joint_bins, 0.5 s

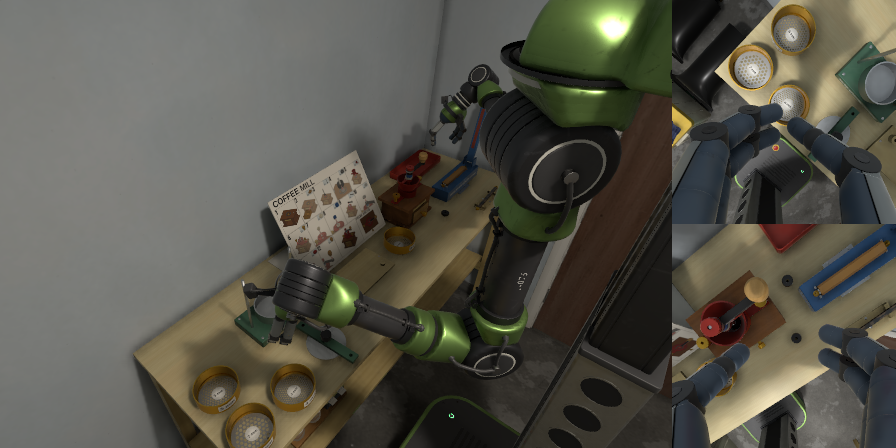R joints 41 23 93 43 -106 90, 544 -524 1103, 21 -14 -97, -50 -87 1, 59, tips 0 -39 146, 12 38 147, -12 37 147. L joints 42 -8 130 45 -102 99, 403 397 1096, 25 14 -96, 64 -77 5, 4, tips 0 12 146, 12 -10 147, -12 -10 146. Torso joints 792. Base. Camera -14 707 1765, 51 -59 -62, -76 -65 -1

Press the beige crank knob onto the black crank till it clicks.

done
